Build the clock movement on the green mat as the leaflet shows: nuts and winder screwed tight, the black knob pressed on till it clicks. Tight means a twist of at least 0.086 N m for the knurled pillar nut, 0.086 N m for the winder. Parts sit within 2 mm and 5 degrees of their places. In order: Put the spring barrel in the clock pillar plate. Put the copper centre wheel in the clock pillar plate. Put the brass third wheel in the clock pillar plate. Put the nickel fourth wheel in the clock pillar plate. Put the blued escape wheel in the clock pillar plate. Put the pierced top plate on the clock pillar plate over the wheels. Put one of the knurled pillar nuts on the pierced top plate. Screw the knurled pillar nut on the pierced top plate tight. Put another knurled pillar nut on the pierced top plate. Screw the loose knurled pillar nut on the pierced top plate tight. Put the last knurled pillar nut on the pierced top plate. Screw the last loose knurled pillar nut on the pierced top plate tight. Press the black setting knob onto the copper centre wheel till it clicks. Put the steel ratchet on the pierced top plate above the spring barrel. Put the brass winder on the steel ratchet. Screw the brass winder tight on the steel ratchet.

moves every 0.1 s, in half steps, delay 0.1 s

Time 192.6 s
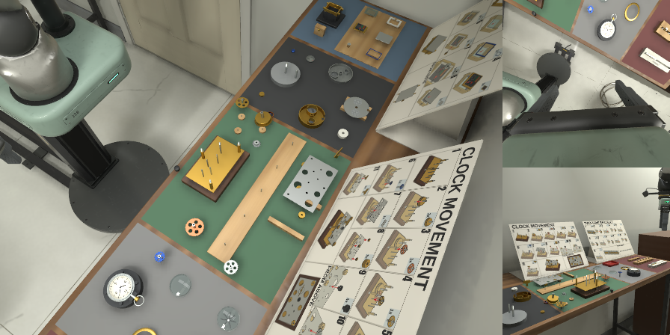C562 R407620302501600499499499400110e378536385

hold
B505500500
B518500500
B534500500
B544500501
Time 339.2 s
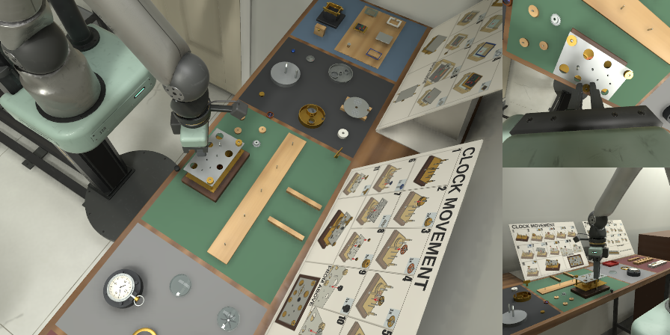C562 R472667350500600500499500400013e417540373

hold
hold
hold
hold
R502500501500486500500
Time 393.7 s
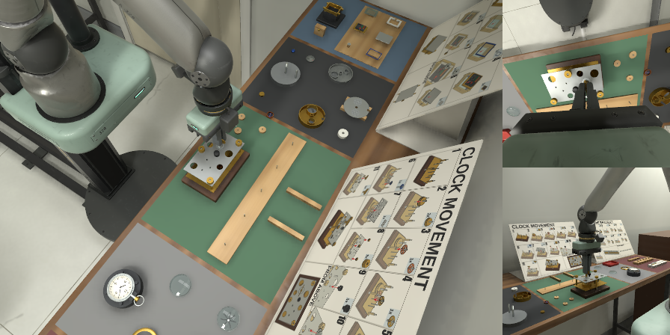C562 R482662353501600499577500563004e420541375

R500500500501612498500
R500500500501592498500
R500500500500566500537
R500500500500536500500
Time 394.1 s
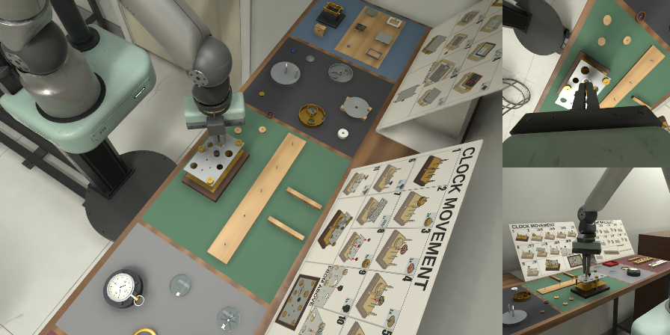C562 R482662353501600499600499498015e421540377

hold
hold
hold
hold
R500500500500486500500
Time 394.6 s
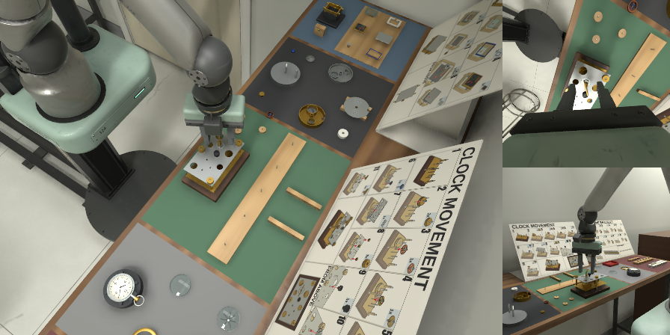C562 R482662353501600499600499493041e421540377

R500500500500466500500
R500500500500434500500
R500500500500406500500
R500502500499394502500
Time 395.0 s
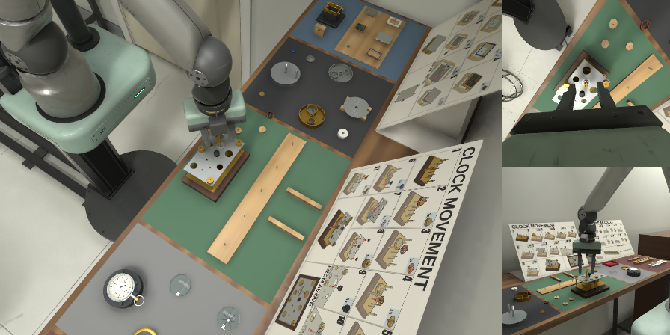C562 R482662353501600500592499540041e420540376

R500502500499390502500
R500500500500390500500
R500500500500390500500
R500500500498390499500e493500479
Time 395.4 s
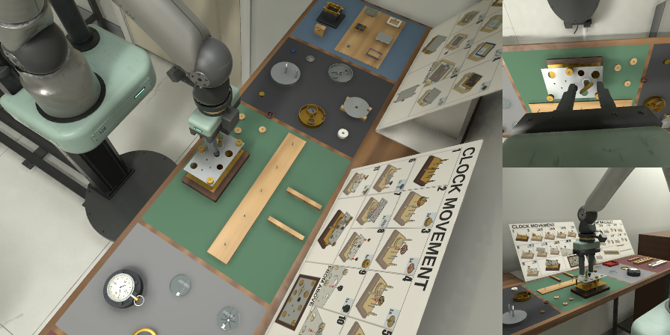C562 R482662353501600500531500595041e419541373

R500500500498392499500
R498500499500392500500
R500500500499396502500
R502500501498424499500
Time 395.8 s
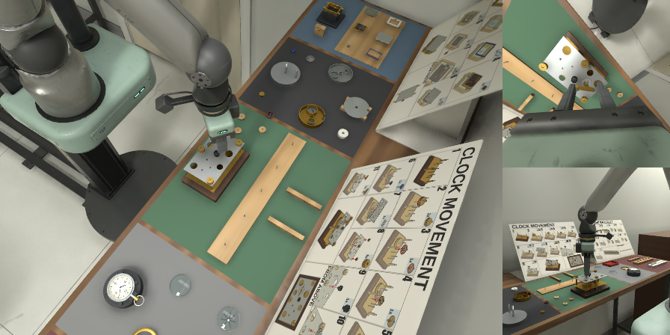C562 R482662353501600500460500592041e418541369

R502500501498454499466
R500500500500478500500
hold
hold
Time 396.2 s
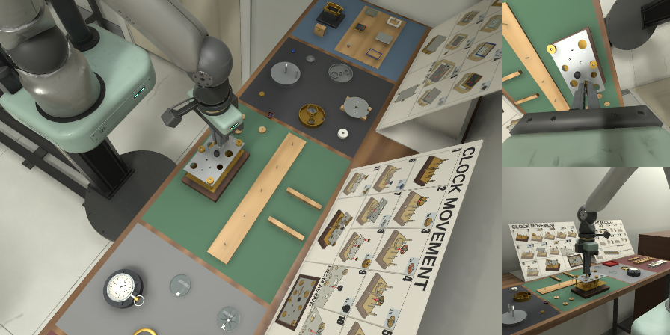C562 R482662353501600500434501575003e418541368

hold
hold
R500500500500522500500
R500500500500550500500
R500500500500580500500
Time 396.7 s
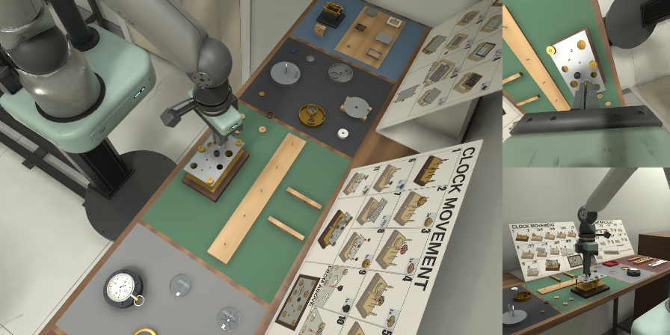C562 R482662353501600500439501579003e418541368

R500500500500604500500
R500500500500614500500
R500500500501616498500
R500500500502616499500
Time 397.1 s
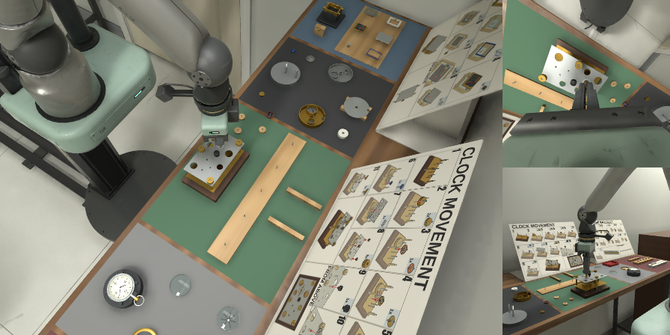C562 R482662353501600499519501598003e419540372

R500500500502616501500
R500500500502618501500
R500500500500618500500
R500500500500616500500
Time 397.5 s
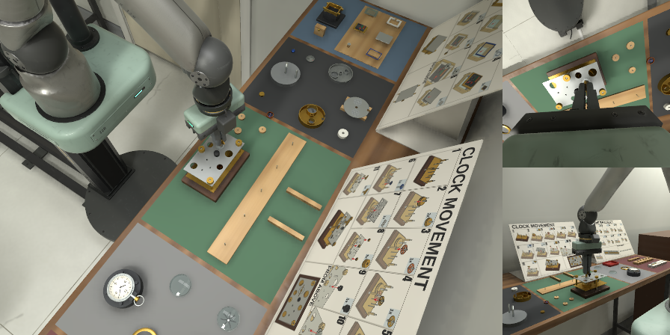C562 R482662353501600500583500556004e420540375

R500500500501616498500
R500500500501618498500
R500500500502614501500
R500500500502590501500
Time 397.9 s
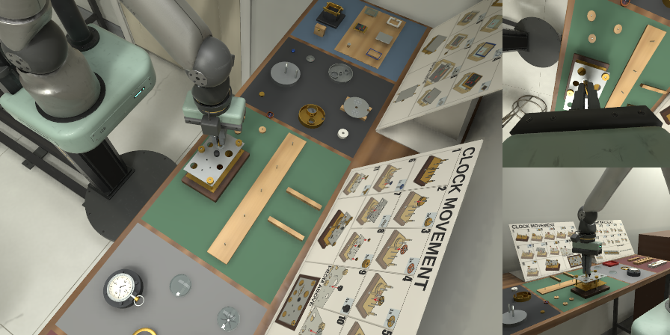C562 R482662353501600499596499471005e422540378

R500500500501562498500
R500500500501534498500
R500500500500512500500
hold
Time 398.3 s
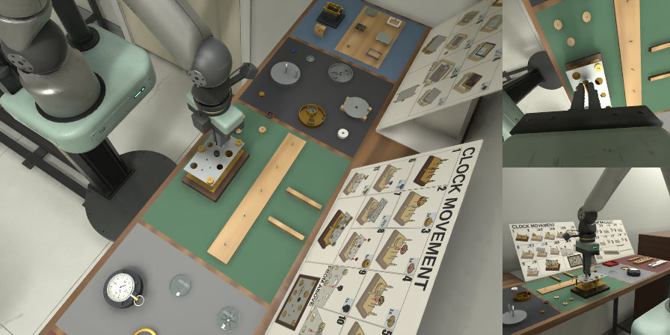C562 R482662353501600500571499429007e422540380

hold
R500500500500502500513
hold
hold
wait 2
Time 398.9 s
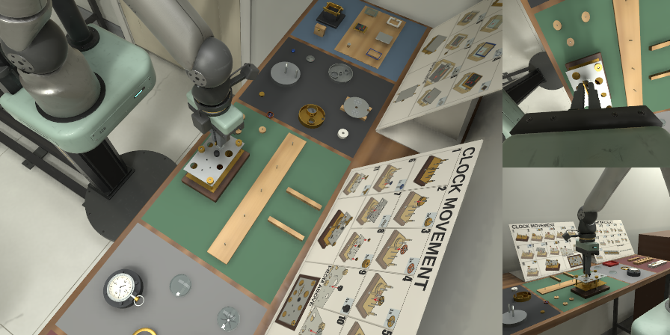C562 R482662353501600500570499429007e423540380

hold
hold
hold
R500484500500500500540
R500466500500500500540
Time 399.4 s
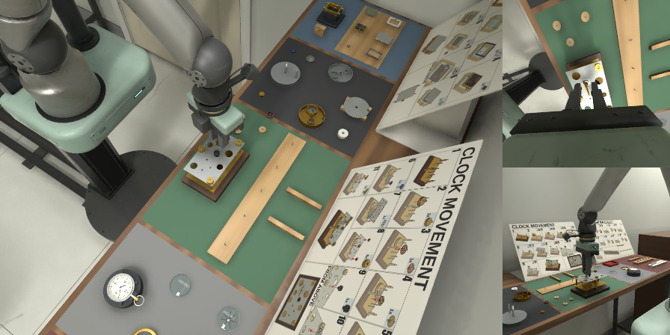C562 R482662353501600500569499428035e422540380

R498446499500500500540
R495434503497500497540
R488432505483500487536
R479436509467500476500
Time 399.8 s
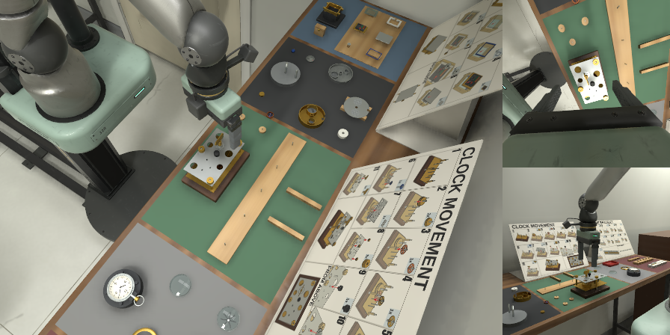C562 R481649353503600497569495428110e414538382

R474442512462500473500
R478448511466500474500
R484460506474500480500
R488474505485500488500
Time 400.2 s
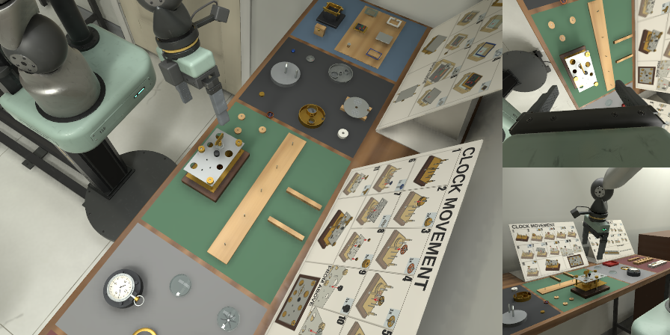C562 R476636355524592470565462434110e387534390

R495488503493500494500
hold
hold
hold
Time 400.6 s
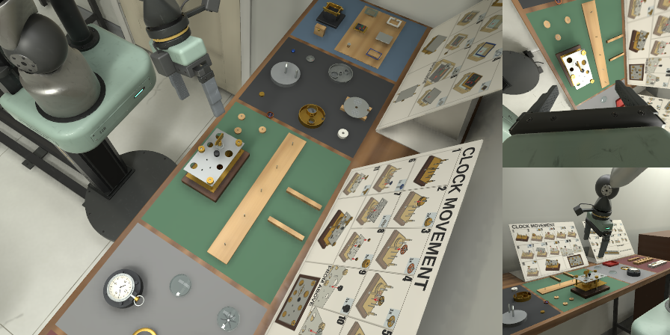C562 R475635356526591467564458435110e384534390

hold
hold
hold
hold
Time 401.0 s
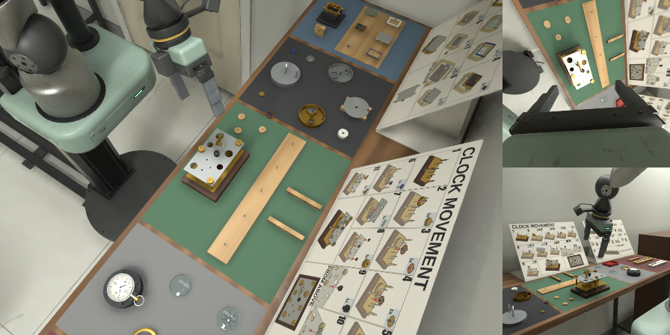C562 R475635356526591467564458435110e384534390

hold
hold
hold
hold
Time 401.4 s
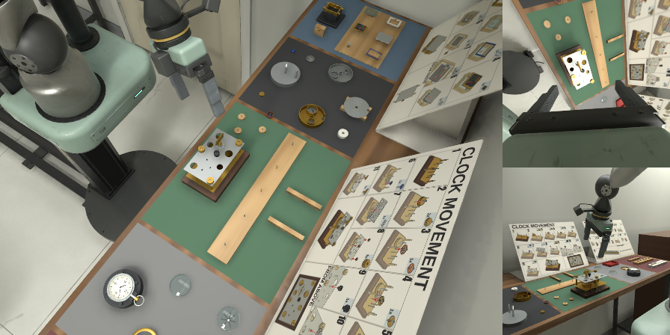C562 R475635356526591467564458435110e384534390

done
